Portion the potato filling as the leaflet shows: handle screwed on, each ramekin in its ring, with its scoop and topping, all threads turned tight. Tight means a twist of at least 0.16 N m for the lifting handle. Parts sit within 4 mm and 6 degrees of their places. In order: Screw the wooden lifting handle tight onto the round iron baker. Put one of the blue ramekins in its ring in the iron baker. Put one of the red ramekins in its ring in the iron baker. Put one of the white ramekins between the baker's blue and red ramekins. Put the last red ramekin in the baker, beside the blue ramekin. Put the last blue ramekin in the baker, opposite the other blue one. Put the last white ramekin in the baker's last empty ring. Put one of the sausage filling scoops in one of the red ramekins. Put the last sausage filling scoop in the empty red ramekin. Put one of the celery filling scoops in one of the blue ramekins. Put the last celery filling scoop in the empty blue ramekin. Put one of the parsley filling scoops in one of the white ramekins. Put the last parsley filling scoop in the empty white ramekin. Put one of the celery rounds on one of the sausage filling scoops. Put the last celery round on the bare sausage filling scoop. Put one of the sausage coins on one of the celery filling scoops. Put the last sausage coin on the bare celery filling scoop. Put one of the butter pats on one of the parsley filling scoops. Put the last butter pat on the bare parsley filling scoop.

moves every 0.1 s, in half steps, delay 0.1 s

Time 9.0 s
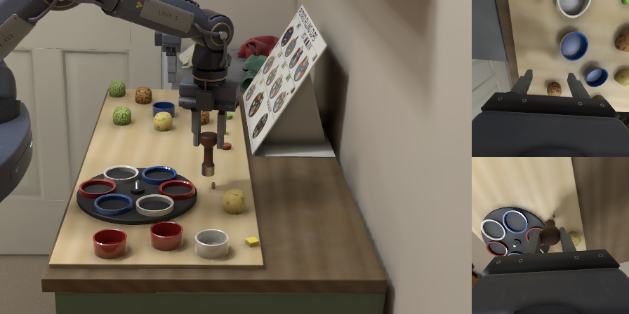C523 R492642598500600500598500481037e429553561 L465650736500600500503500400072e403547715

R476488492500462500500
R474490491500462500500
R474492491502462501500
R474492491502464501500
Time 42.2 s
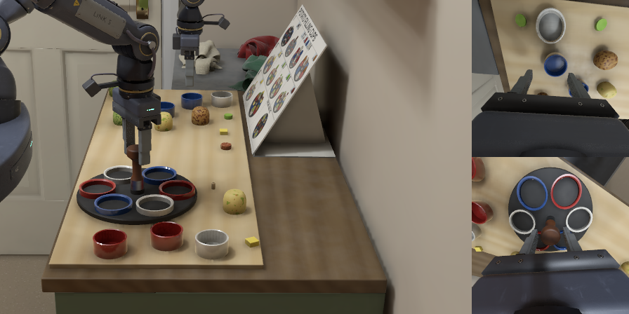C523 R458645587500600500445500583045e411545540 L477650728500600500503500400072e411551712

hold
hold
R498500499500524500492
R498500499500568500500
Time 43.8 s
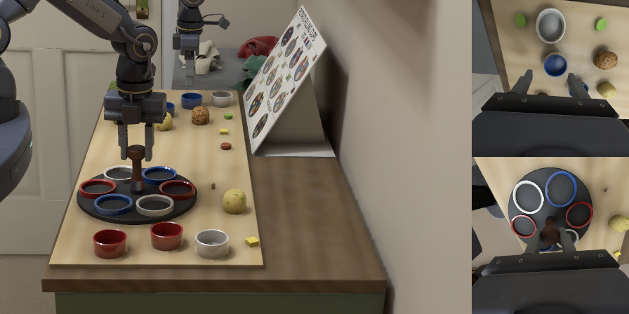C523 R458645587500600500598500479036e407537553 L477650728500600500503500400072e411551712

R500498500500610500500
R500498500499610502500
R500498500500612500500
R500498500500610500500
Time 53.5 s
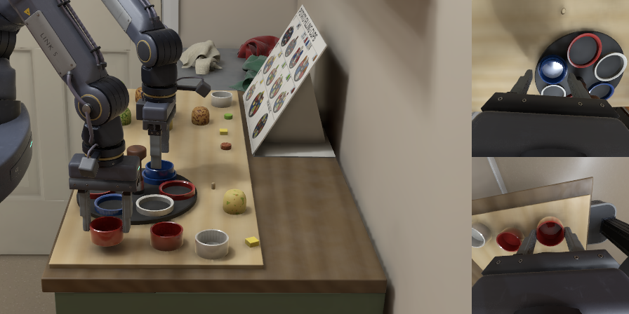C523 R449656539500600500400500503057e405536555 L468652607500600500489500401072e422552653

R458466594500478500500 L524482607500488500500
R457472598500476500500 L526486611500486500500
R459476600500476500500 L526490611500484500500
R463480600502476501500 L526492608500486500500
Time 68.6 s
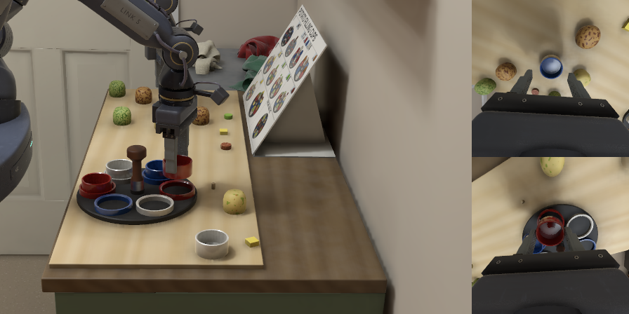C523 R477648588500600500473500404057e417541571 L462650706500600500533500406072e403540702

R498498496
hold
R498498499
R497502500 L498502499
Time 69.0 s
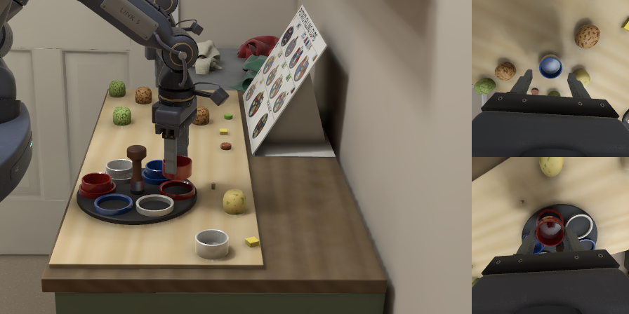C523 R477649588500600500473500404057e417541571 L462650705500600500533500406072e403540702

R497522500 L497526498
R497542500 L495550496
R500544500 L497552498500502500500
R500532500 L498538499
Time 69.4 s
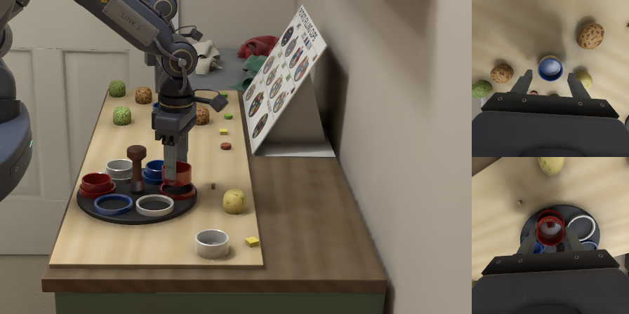C523 R477653588500600500473500404057e420543572 L462655705500600500533500406072e406542702

R498518499 L498524499
R497510498 L497512498
L498504499
hold
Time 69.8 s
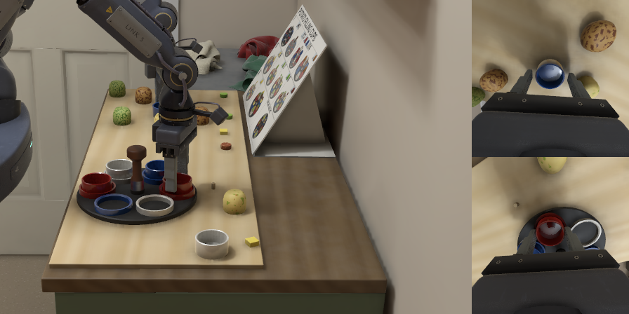C523 R477658588500600500473500404057e422545573 L462662705500600500532500405072e409544702

hold
hold
hold
R497500500500500500515 L498500499500500500480
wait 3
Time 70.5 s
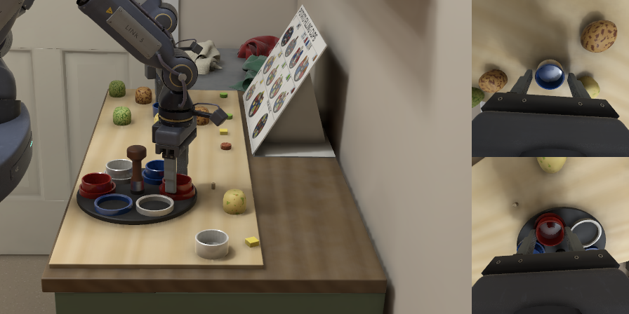C523 R477659588500600500473500404057e422545573 L462662705500600500532500405072e410545702

hold
R500498500
hold
R498498499
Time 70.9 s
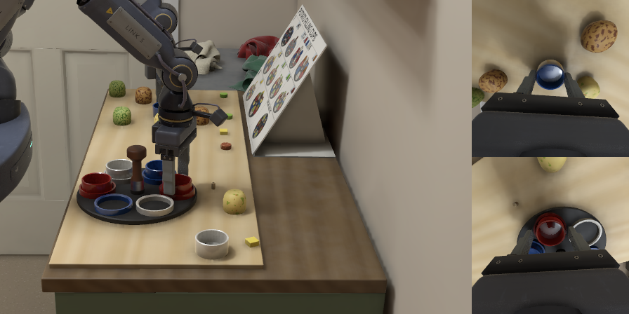C523 R477659588500600500473500404072e422545573 L462662705500600500532500405057e410545702

R498488499 L497484498500500500495
R498466499 L495464496
R505452481 L493442482
R514456448 L486432459500504500500
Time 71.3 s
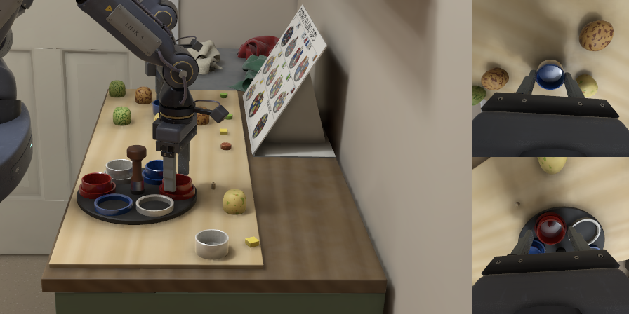C523 R477656588500600500473500404072e421544572 L462659704500600500532500405057e407543702

R525466418 L479432431500508500500
R530478405 L475444411500510500500
R534484400 L472456398500510500500
R535488396 L470464394500510500500
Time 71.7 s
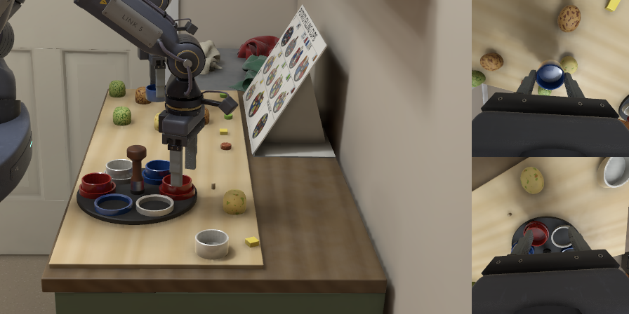C523 R482648573500600500473500404072e419543565 L458646691500600500528500404057e398536698

R533492397 L469472393500508500500
R535498396 L469478389500510500500
R532502406 L472484388499510502500
R526506419 L472488388499510502500
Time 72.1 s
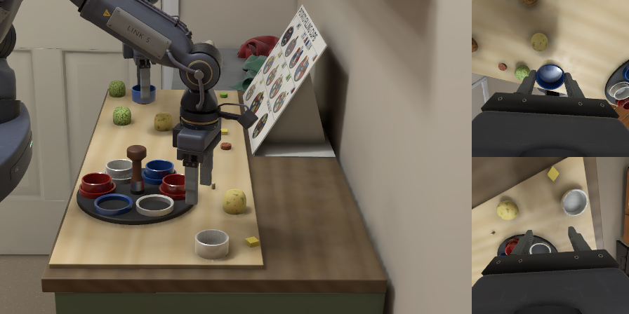C523 R490647551500600500473500404072e422548556 L452639668501600501521501402057e394532691

R519508439 L471492390500510500500
R512510459 L472494385498510499500
R506510479 L475496388497510500500
R503508492 L476498386497510500500
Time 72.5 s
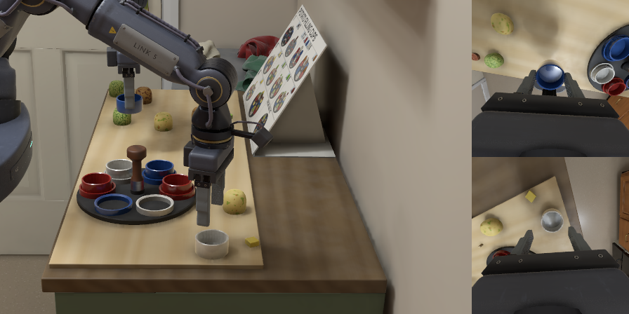C523 R495649537500600500473500404072e426553550 L447638644500600501514501401057e397532682

L478502390500510500500
L478504387500510500500e529516436
R497498500 L481504387498510499500
L483506387498510499500
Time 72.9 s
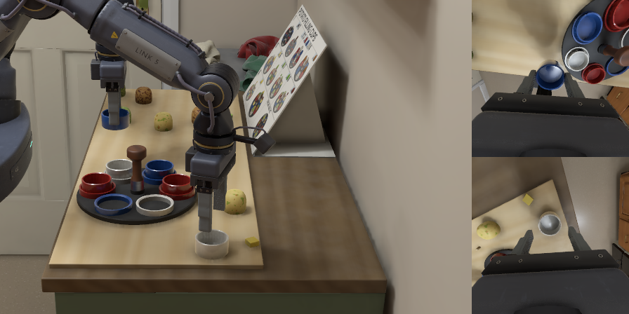C523 R495650536500600500473500404072e427555550 L442638620500600501506501400057e402534669

L486510383500512500500
L490514384500510500500
L497518389498510499500
L503522391497510500500
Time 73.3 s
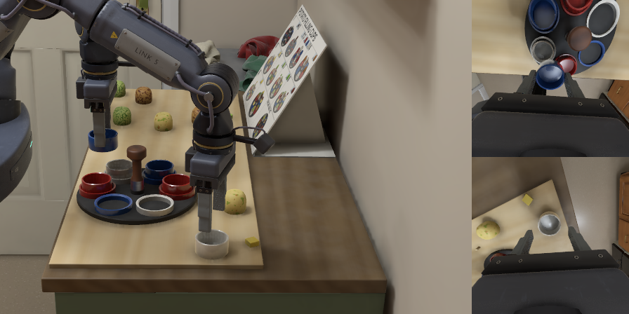C523 R495650536500600500473500404072e427555550 L440640595500600501499501400057e406540652

L514524400497510500500
L525526421498510499500
L530524447498508499500
L528518473498506499500
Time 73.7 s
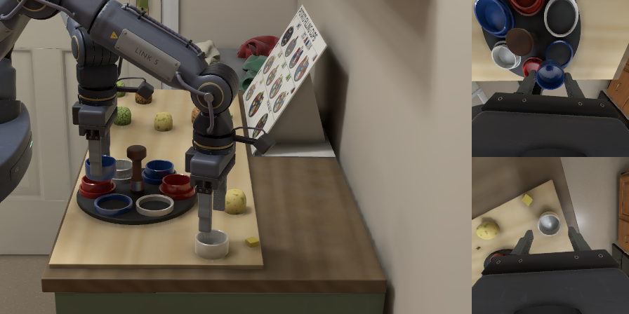C523 R495650536500600500473500404072e427555550 L443646574499600501491501400057e411551636

L521512489498504499500
L511504499
L504500501
hold
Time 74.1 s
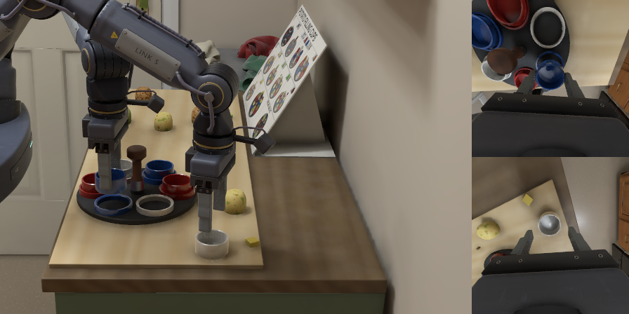C523 R495650536500600500473500404072e427554550 L447649570500600500488500401057e414556632

L499500502
hold
hold
hold
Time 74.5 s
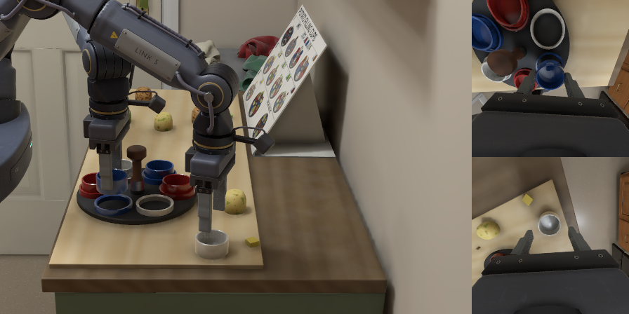C523 R495650536500600500473500404072e427554550 L448649570500600500488500401057e414556632

hold
hold
R499498504 L499498504
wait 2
L498498503
hold
R498502503 L498502503
R498524503 L497520500
